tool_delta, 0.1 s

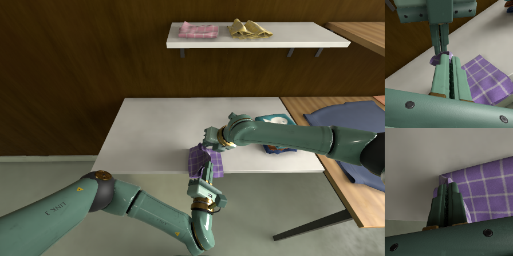R 56 504 369, -43 82 37, 88 47 0, 2. L 59 498 266, 21 -1 98, 69 71 -14, 3. Base. Head 0 48. Camera 1347, 0 74 67, 100 0 0

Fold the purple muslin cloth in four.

R499512504505500502498 L499514502500500512497 B500500500
